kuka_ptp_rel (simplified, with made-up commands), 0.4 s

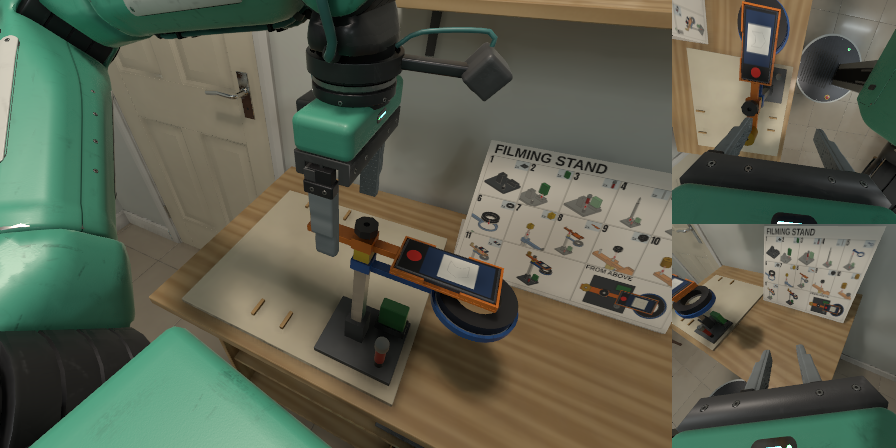R joints 63 97 -56 140 -81 40 -1, 442 -292 273, 56 56 -62, 70 -71 -1, 36. L joints 127 49 -84 131 -51 98 3, 339 177 388, 1 0 -100, -99 -13 -1, 90. Torso joints 603. Base. Head 34 42. Camera 122 46 600, 61 42 -67, 56 -83 0

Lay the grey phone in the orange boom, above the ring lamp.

END
